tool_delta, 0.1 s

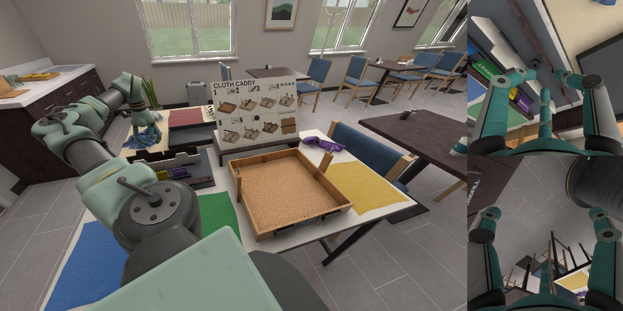R 481 306 -264, 0 100 0, -53 0 85, 142, tips 0 -82 147, 71 41 147, -71 41 147. L -375 412 598, 0 100 -1, -28 1 96, 35, tips 0 26 146, 22 -13 146, -21 -13 146. Base. Head 58 40. Camera 547, 0 64 76, 100 0 0

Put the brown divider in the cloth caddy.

R500500499500500500500 L501509510500500500502t500500500i501499500m499499500 B500500500
